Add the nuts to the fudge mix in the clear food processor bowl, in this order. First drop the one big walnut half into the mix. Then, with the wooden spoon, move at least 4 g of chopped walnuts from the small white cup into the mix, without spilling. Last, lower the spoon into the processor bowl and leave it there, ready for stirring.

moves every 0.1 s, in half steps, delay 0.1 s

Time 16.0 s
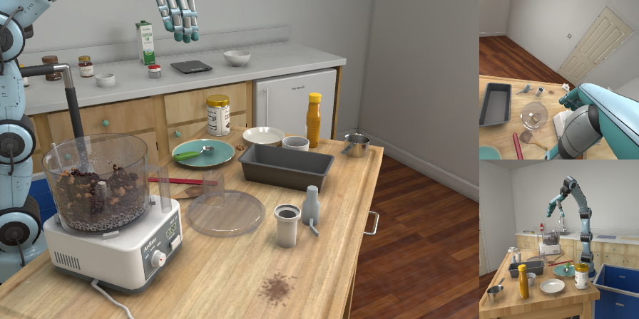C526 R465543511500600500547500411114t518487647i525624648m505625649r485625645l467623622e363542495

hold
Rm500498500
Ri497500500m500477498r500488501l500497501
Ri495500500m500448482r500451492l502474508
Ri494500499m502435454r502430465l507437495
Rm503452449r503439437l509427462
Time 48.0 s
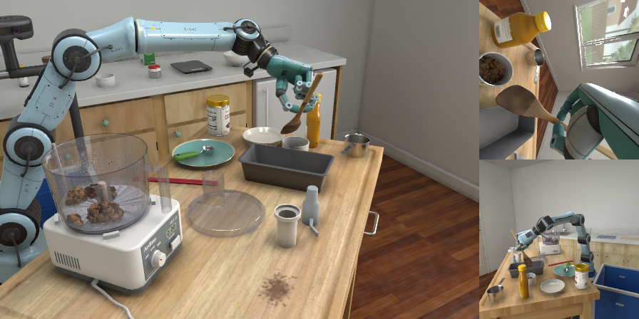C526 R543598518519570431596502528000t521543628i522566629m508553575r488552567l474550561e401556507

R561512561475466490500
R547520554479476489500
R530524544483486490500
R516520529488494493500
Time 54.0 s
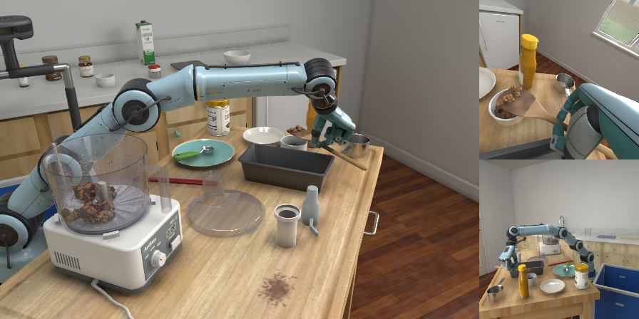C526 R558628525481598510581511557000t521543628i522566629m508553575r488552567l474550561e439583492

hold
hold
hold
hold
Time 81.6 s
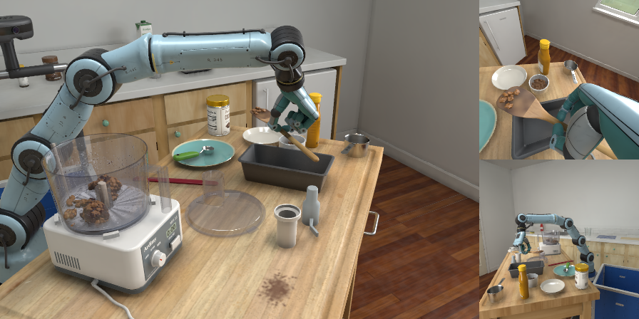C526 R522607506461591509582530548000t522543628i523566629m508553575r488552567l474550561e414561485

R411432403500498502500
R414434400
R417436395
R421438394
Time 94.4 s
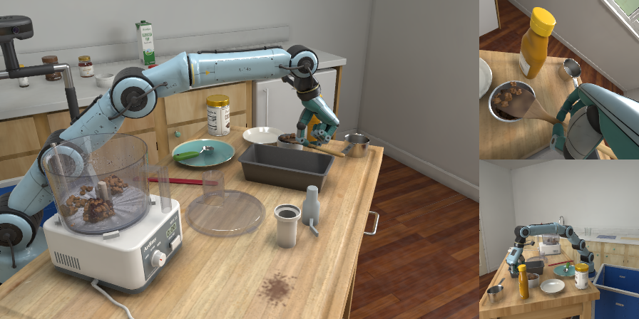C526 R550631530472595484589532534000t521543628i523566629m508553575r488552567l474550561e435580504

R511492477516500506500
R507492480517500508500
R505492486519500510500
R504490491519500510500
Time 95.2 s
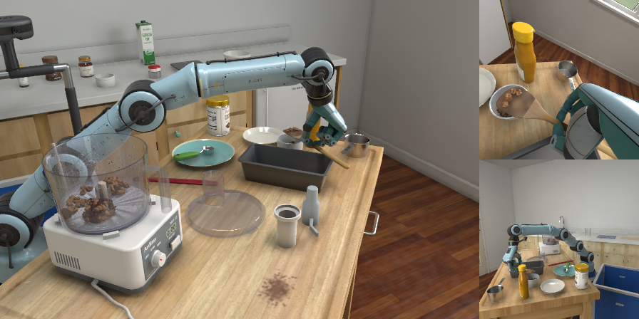C526 R551628527464593503586532540000t521543628i523566629m508553575r488552567l474550561e442587497

R500494498
hold
hold
hold
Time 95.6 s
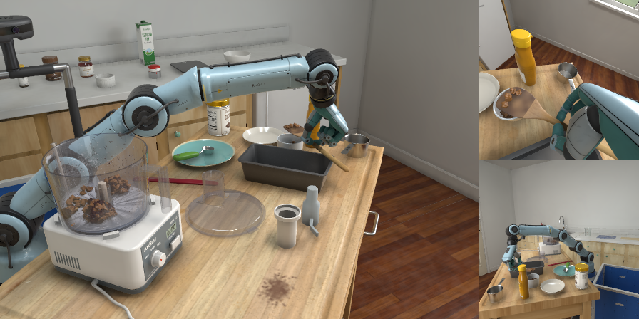C526 R551628527462592507585532542000t521543628i523566629m508553575r488552567l474550561e443588496

hold
hold
hold
hold
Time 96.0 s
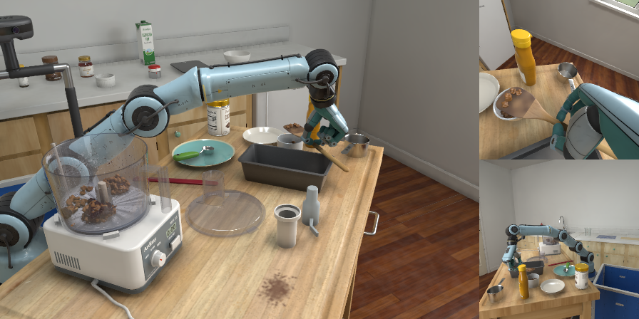C526 R551628527462592508585532542000t521543628i523566629m508553575r488552567l474550561e443588496

hold
hold
hold
hold
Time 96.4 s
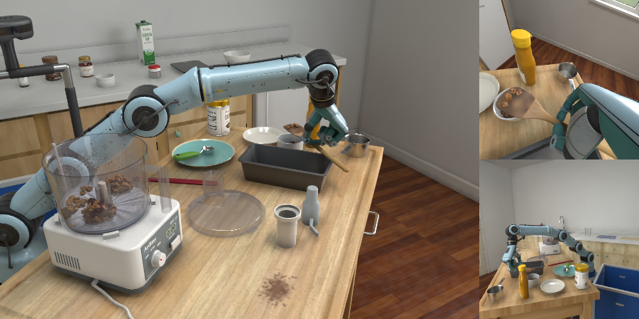C526 R551628527462592508585532542000t521543628i523566629m508553575r488552567l474550561e443588496

Rt501519489
hold
hold
hold
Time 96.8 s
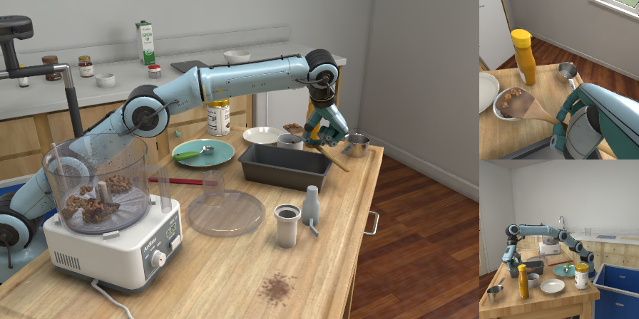C526 R551628527462592508585532542000t521543628i523566630m508553575r488552567l474550561e443588496

hold
hold
hold
hold
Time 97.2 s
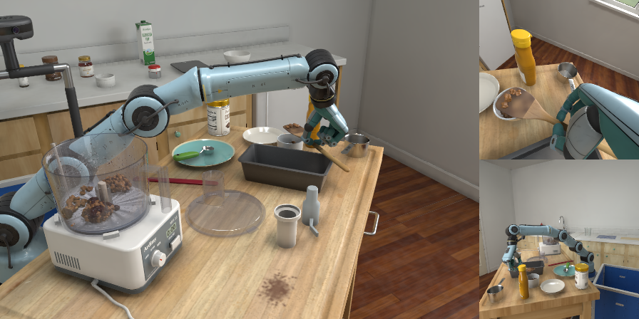C526 R551628527462592508585532542000t521543628i523566630m508553575r488552567l474550561e443588496

hold
hold
hold
hold
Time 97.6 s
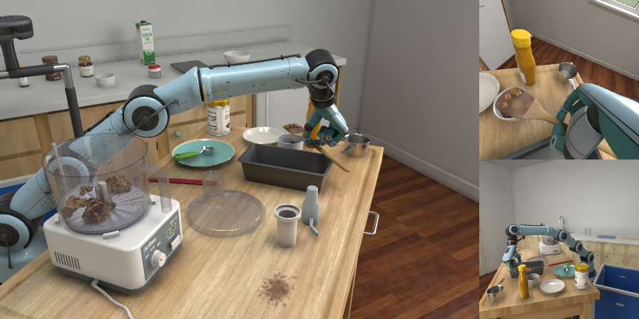C526 R551628527462592508585532542000t521543628i523566630m508553575r488552567l474550561e443588496

hold
hold
hold
hold
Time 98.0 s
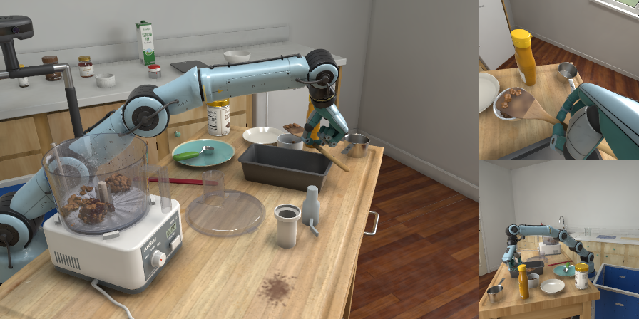C526 R551628527462592508585532542000t521543628i523566630m508553575r488552567l474550561e443588496

hold
hold
hold
hold
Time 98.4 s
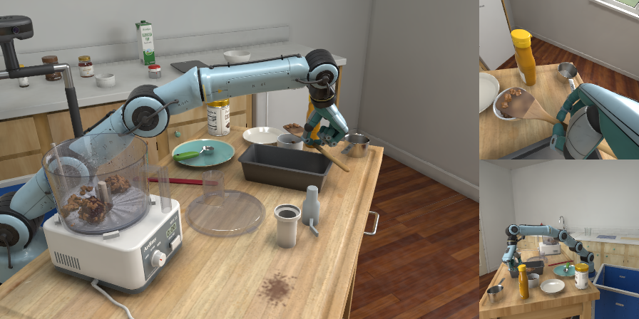C526 R551628527462592508585532542000t521543628i523566630m508553575r488552567l474550561e443588496

hold
hold
hold
hold
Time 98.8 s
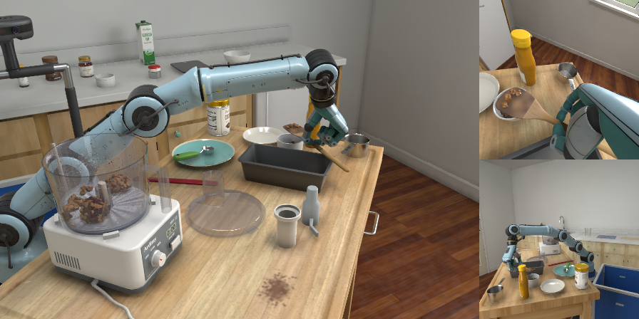C526 R551628527462592508585532542000t521543628i523566630m508553575r488552567l474550561e443588496

hold
hold
hold
R486490495
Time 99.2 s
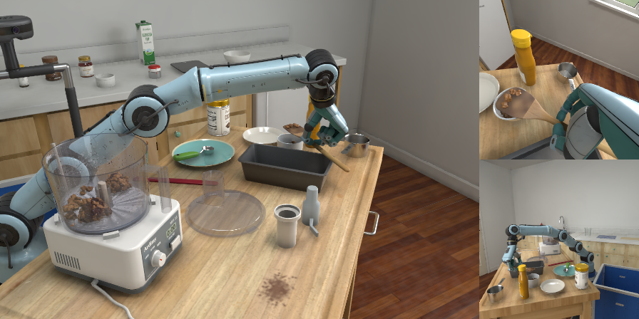C526 R551628527462592508585532542000t521543628i523566630m508553575r488552567l474550561e443588496

R471478491502500501500
R451464486504500501500
R437454479
R426446468504500501500
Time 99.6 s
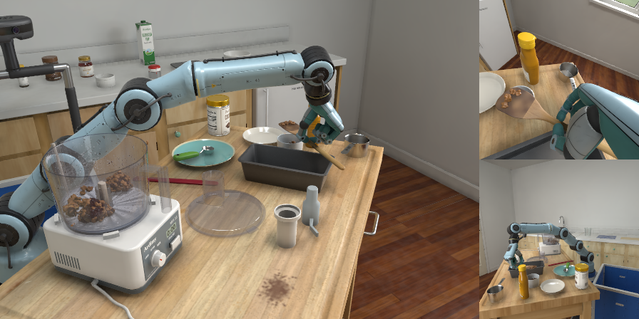C526 R545623525461592509585532542000t521543628i523566630m508553575r488552567l474550561e436580494

R418440455504500501500
R412436438
R409432426
R409432418
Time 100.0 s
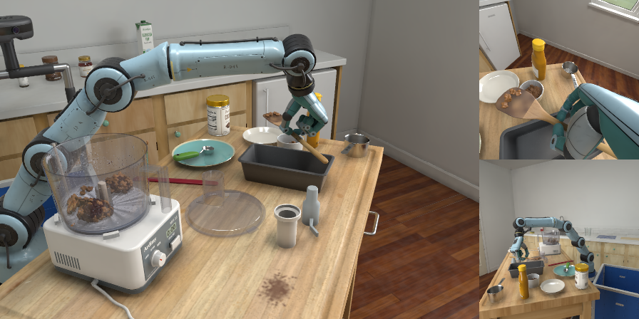C526 R533615518461591511585531543000t521543628i523566630m508553575r488552567l474550561e426570491

R408432414502500501500
R411432409
R412432407
R415434402
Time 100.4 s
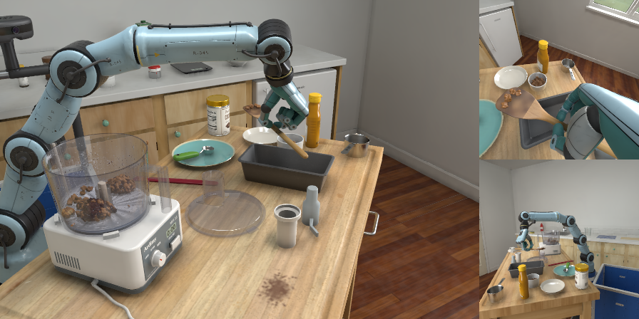C526 R517603503461591512585531543000t521543628i523566630m508553575r488552567l474550561e407557484

R418436399
R421438394
R425438393
R428440388
